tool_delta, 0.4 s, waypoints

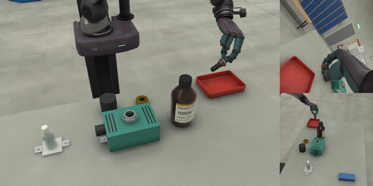R 298 437 731, -23 90 -37, 34 -28 -90, 12, tips 15 31 125, 24 58 126, 6 58 125, -10 43 56, -22 42 51. Camera 587, -2 63 78, 100 3 0

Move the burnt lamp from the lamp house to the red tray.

R558474539502491483488t502517495i498489496m500495498r500500500l500500500
